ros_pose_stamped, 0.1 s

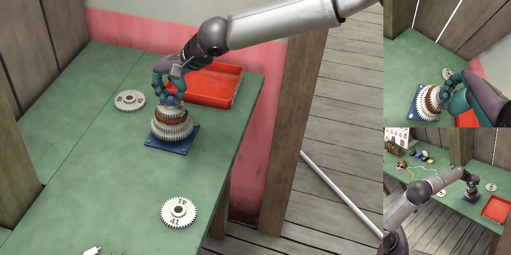R 708 118 134, 1 0 -100, 99 16 1, 22, tips 15 28 124, 24 65 125, 5 65 125, -10 42 56, -22 42 51. Camera 88 660 841, 51 -50 -70, -71 -70 -1
pose: {position: {x: 0.7076, y: 0.1177, z: 0.1343}, orientation: {x: 0.650, y: 0.760, z: 0.003, w: 0.004}}
gripper: {position: 0.0220}
thumb: {thumb_x: 0.0150, thumb_y: 0.0280, thumb_z: 0.1240}
index: {index_x: 0.0240, index_y: 0.0651, index_z: 0.1254}
middle: {middle_x: 0.0054, middle_y: 0.0649, middle_z: 0.1249}
ring: {ring_x: -0.0100, ring_y: 0.0417, ring_z: 0.0564}
little: {little_x: -0.0218, little_y: 0.0417, little_z: 0.0513}

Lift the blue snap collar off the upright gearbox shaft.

pose: {position: {x: 0.7067, y: 0.1174, z: 0.1537}, orientation: {x: 0.650, y: 0.760, z: 0.003, w: 0.004}}
gripper: {position: 0.0070}
thumb: {thumb_x: 0.0181, thumb_y: 0.0553, thumb_z: 0.1134}
index: {index_x: 0.0218, index_y: 0.0503, index_z: 0.1203}
middle: {middle_x: 0.0054, middle_y: 0.0504, middle_z: 0.1184}
ring: {ring_x: -0.0101, ring_y: 0.0428, ring_z: 0.0558}
little: {little_x: -0.0214, little_y: 0.0415, little_z: 0.0512}
